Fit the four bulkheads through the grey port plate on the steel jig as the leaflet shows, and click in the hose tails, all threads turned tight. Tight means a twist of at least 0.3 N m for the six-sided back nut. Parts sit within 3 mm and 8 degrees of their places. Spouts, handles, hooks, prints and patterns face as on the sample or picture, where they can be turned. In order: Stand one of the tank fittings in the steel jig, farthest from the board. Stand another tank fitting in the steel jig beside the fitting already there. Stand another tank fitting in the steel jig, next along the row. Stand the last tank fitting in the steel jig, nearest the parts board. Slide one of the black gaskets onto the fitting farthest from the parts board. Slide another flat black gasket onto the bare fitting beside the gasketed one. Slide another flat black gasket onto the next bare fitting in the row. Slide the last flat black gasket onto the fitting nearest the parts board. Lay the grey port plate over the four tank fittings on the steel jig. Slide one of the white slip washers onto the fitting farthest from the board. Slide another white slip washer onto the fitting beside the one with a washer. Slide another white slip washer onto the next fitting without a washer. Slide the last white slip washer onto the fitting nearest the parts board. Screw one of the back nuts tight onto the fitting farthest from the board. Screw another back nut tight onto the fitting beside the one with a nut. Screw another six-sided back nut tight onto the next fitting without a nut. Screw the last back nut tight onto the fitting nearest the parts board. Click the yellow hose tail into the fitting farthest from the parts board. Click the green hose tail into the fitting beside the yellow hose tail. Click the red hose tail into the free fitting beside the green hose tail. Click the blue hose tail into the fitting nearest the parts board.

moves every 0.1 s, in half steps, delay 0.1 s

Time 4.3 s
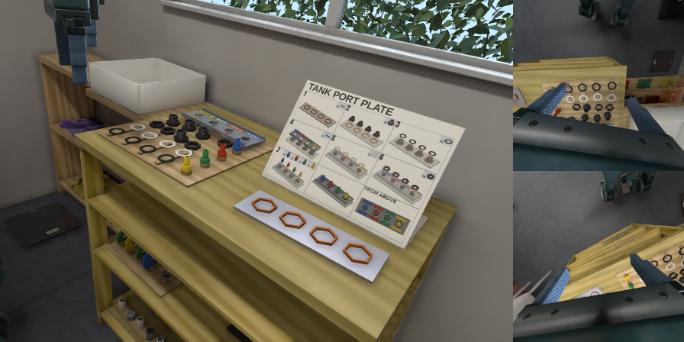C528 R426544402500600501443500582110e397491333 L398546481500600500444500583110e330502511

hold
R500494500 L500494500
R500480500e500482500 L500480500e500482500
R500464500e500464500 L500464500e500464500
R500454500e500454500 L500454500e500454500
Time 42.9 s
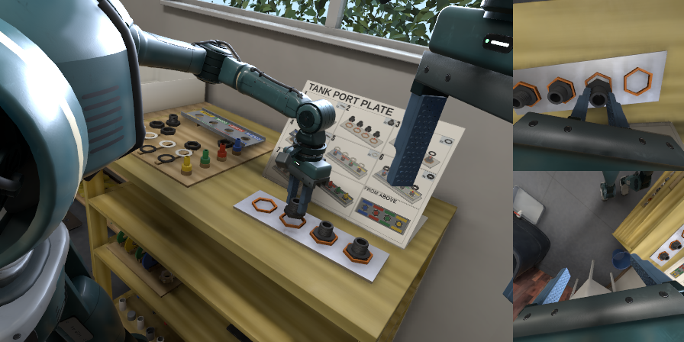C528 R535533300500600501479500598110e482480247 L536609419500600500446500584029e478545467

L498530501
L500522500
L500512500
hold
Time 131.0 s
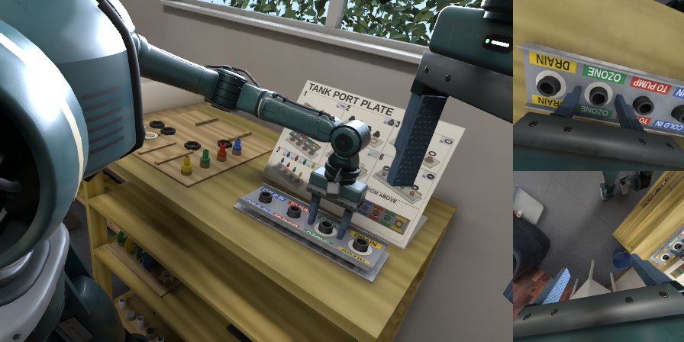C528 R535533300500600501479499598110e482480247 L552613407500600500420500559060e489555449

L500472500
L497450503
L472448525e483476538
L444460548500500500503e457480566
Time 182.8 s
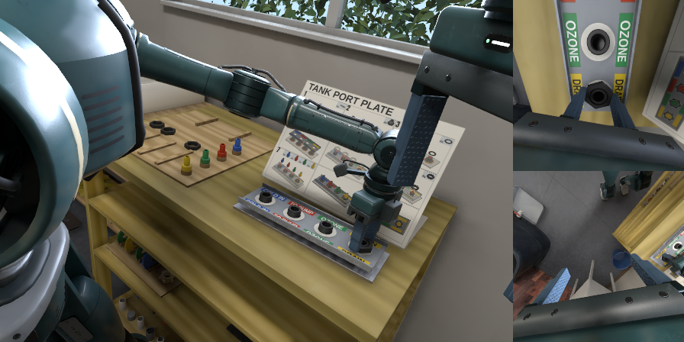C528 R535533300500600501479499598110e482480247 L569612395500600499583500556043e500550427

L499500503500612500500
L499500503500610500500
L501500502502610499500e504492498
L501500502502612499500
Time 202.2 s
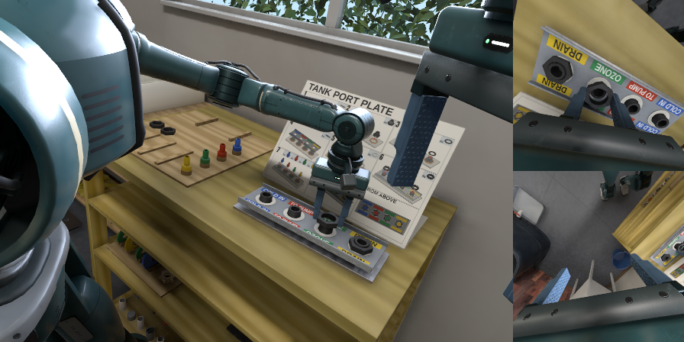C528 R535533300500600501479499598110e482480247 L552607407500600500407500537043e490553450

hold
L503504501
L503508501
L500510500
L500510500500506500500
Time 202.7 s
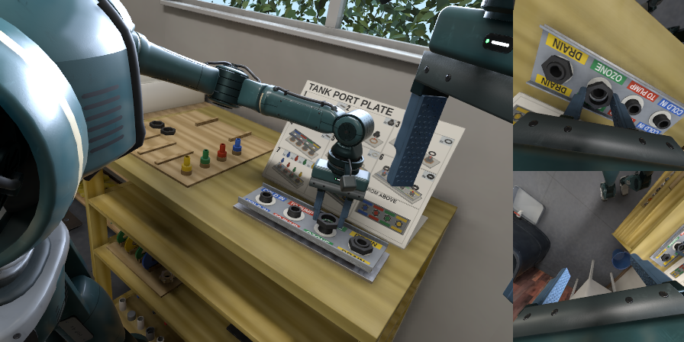C528 R535533300500600501479499598110e482480247 L552608407500600500407500537043e490554450

L500506500500542500500e503494501
L502502499500582500500
L502500499500602500500
L502500499500604500500
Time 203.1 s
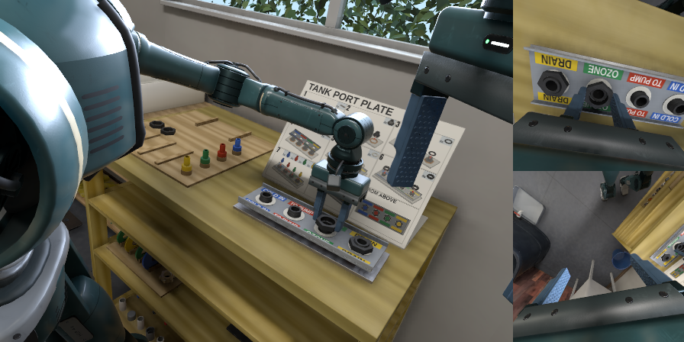C528 R535533300500600501479499598110e482480247 L552610407500600500428500569043e490553450

L502500499500606500500e503486503
L502500499500606500500
L502500499500606500500
L502500499500606500500
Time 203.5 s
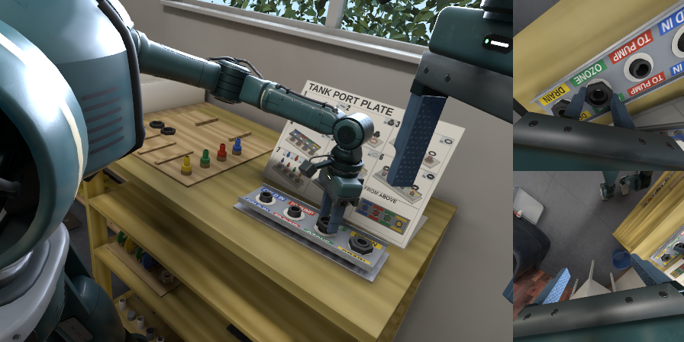C528 R535533300500600501479499598110e482480247 L552610407500600500495500600043e490551450

L500500500500606500500e503490501
L500500500500606500500
L500500500502606499500
L500500500502606499500
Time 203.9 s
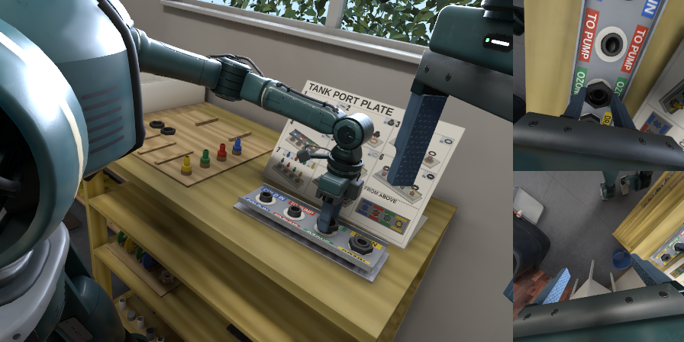C528 R535533300500600501479500598110e482480247 L552610407500600500566500575043e491549451

L500500500500606500500e504486500
L500500500500606500500
L500498500502606499500
L500498500502606499500
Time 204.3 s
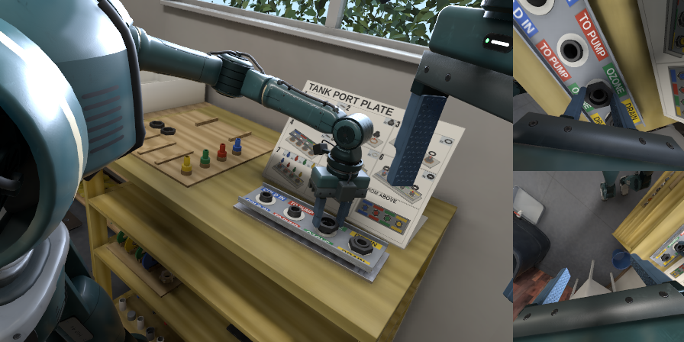C528 R535533300500600501479500598110e482480247 L552610407500600499600500509043e491547451

L500498500502606499500
L503500501502606499500
L503498501502606499500e501488502
L503498501500606500500
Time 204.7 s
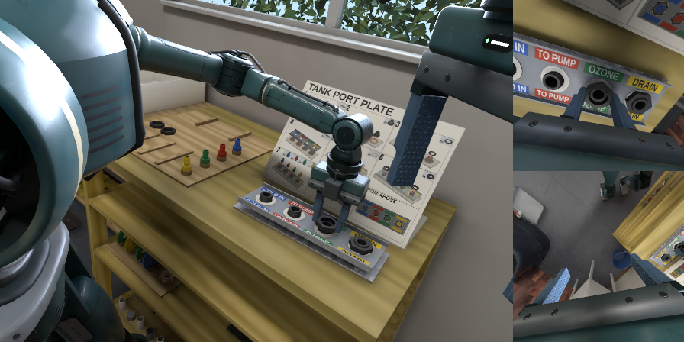C528 R535533300500600501479500598110e482480247 L552610407500600500578500437043e491547451

L503498501501606497500
L503498501501606497500
L503498501501606497500e501490502
L503498501499598498500
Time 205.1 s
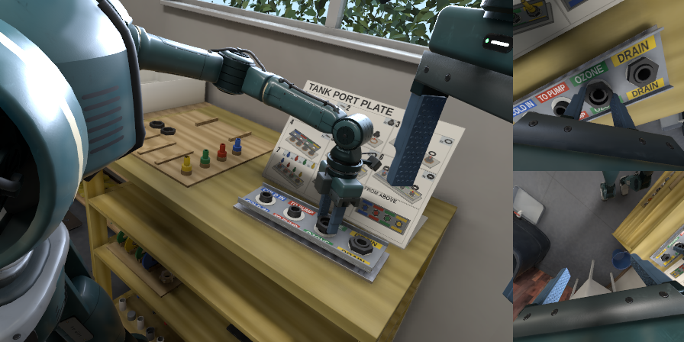C528 R535533300500600501479499598110e482480247 L552610407499600500513500401043e491545451

L503498501499564498500
hold
hold
hold
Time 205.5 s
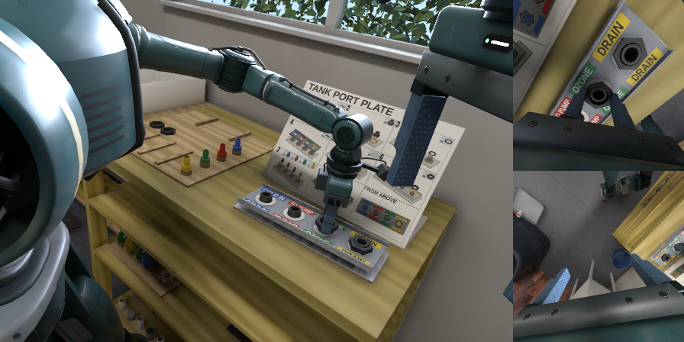C528 R535533300500600501479500598110e482480247 L552610407499600500475500403043e492544451

L503498501501500497512
hold
hold
hold
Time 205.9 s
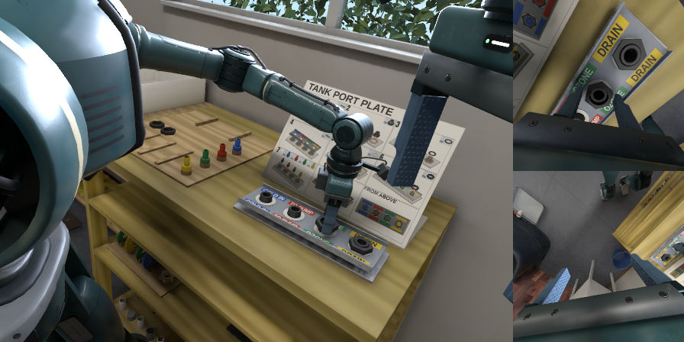C528 R535533300500600501479499598110e482480247 L552610407500600500475500403055e492544451

L499500498500474500500
L499500498498432501500
L500500500498402501500e500502500
L501502502500390500500
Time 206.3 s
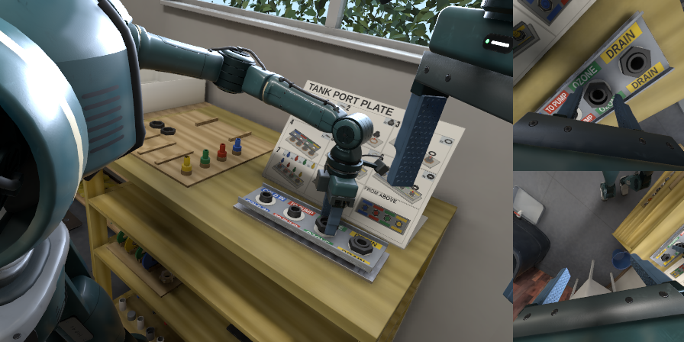C528 R535533300500600501479499598110e482480247 L552610407500600500506500400055e491545451

L500502500500388500500
L499500498500388500500
L500500500500388500500e496504502
L500500500500390500500
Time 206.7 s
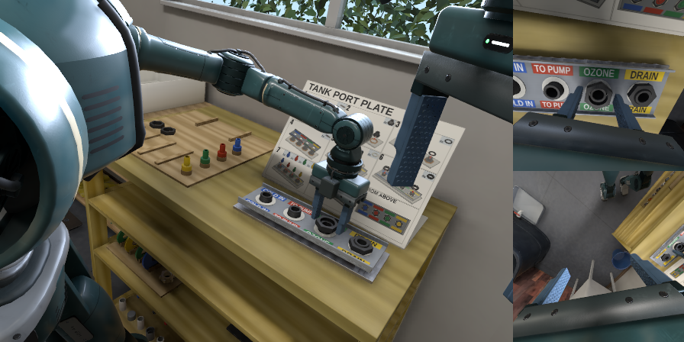C528 R535533300500600501479499598110e482480247 L552610407500600500576500435055e491546451

L500500500500390500500
L500500500500388500500
L500500500500388500500e496504502
L500502500498388501500
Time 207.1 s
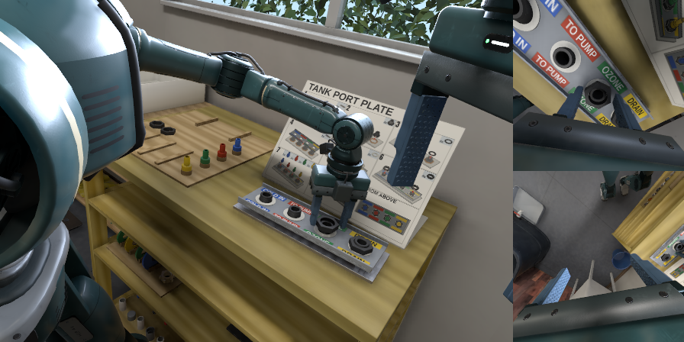C528 R535533300500600501479500598110e482480247 L552610407500600501600500510055e491547451

L500500500499388498500
L500500500500388500500
L500500500500390500500e499506498
L500500500498390501500
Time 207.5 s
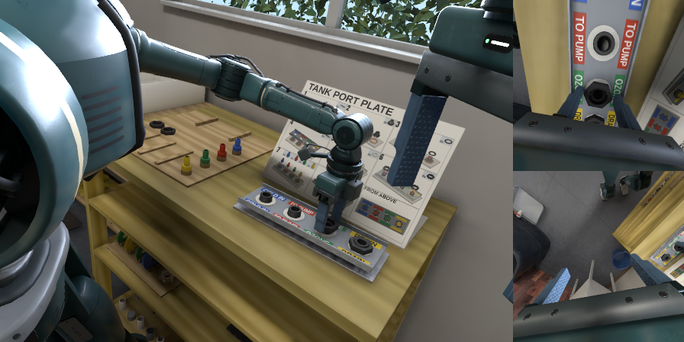C528 R535533300500600501479499598110e482480247 L552610407500600500562500579055e491549451

L500500500500388500500
L498500501500388500500e498504501
L499500498500388500500
L500500500500388500500
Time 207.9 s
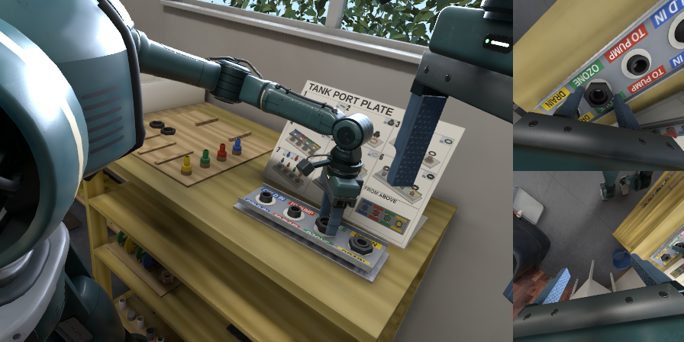C528 R535533300500600501479500598110e482480247 L552610407500600500486500599055e490551450

L500500500500390500500
L500502500499390498500
L500500500499388498500e497508499
L500500500500388500500
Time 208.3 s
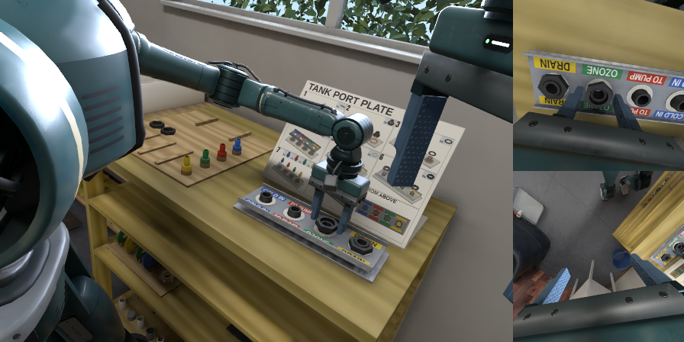C528 R535533300500600501479499598110e482480247 L552610407501600500419500559055e490553450

L500500500500388500500
L499502498500390500500
L500500500500412500500e497508499
L500500500500456500500
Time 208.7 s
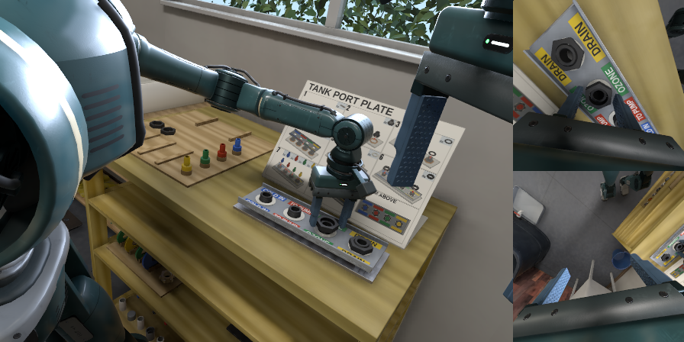C528 R535533300500600501479500598110e482480247 L552610407500600500401500484055e489556449

L501500502499488498500
hold
L498500501500500500481
hold
